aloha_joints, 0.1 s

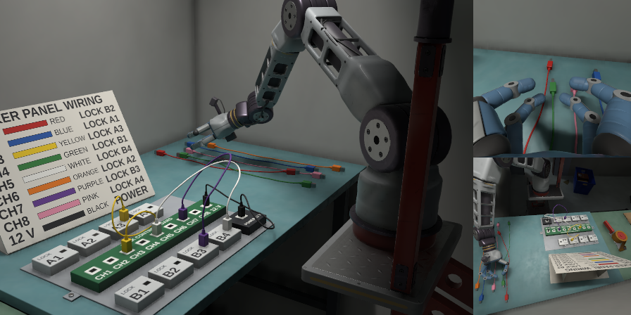R joints 36 57 86 106 40 -49, 1018 -332 56, 85 15 -50, 18 -98 0, 46, tips 18 -30 130, 18 32 130, -18 20 146, -18 -20 147. Torso joints 391. Base. Camera 50 986 533, 50 -81 -31, -85 -53 1
[0.624, 0.993, 1.505, 1.853, 0.706, -0.847, 0.37, 0.018, -0.030, 0.130, 0.018, 0.032, 0.130, -0.018, 0.020, 0.146, -0.018, -0.020, 0.147, 0.391, 0.000, 0.000, 0.000]

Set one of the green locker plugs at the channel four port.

[0.611, 1.023, 1.465, 1.855, 0.695, -0.834, 0.37, 0.018, -0.030, 0.130, 0.018, 0.032, 0.130, -0.018, 0.020, 0.146, -0.018, -0.020, 0.146, 0.391, 0.000, 0.000, 0.000]
